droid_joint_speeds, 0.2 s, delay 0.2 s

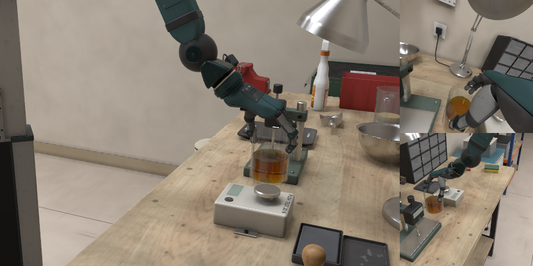R joints -51 80 74 -20 32, 469 560 1015, -10 39 -92, 90 43 9, 71, tips 15 3 125, 21 89 125, 3 89 125. Torso joints 982. Camera 1164 55 1285, -86 42 -29, 42 90 4

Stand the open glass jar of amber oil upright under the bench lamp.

[0.00, 0.12, -0.12, 0.01, 0.00, 0.41, 0.000, 0.000, 0.000, 0.000, 0.000, 0.000, 0.000, 0.000, 0.000, 0.000]
